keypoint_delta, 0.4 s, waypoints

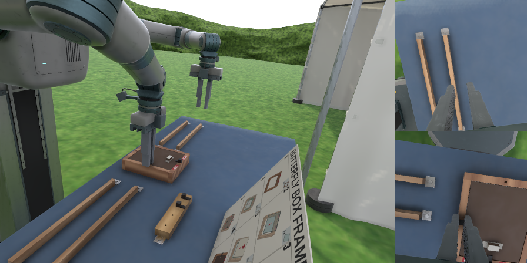R -117 380 669, -1 100 0, 32 0 95, 10. L 50 285 1033, 0 100 0, 95 0 -32, 23. Base. Camera 434, 4 37 93, 99 -10 0

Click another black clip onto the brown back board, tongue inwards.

R499502500496501487506500515 L500500500500501500500501500 B500500500
